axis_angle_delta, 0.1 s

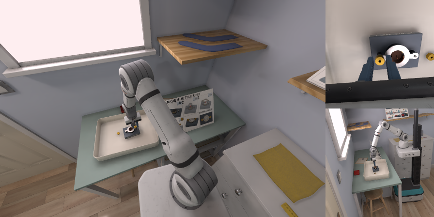R 536 220 71, 0 1 -100, -17 99 1, 25. Base. Head -14 48. Camera 0 131 828, 65 -16 -74, -24 -97 0

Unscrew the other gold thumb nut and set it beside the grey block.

position: 0.0 0.0 0.0; rotation: 0.00 0.00 -1.00 28.4
base: 0.0 0.0 0.0
head: 0.1 -0.1
